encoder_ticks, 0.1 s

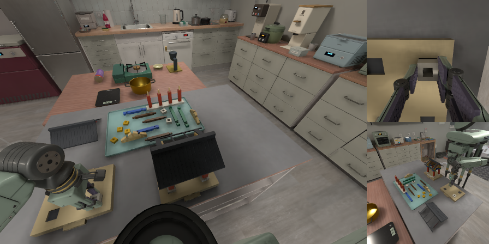R joints -115 100 78 138 74 90 66, 448 217 851, 0 0 -100, -100 0 0, 29. Torso joints 598. Base. Camera 234 -25 1331, 68 -21 -70, -30 -95 0
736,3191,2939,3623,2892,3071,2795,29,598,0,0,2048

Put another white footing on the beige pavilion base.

736,3189,2947,3625,2900,3068,2794,19,598,0,0,2048
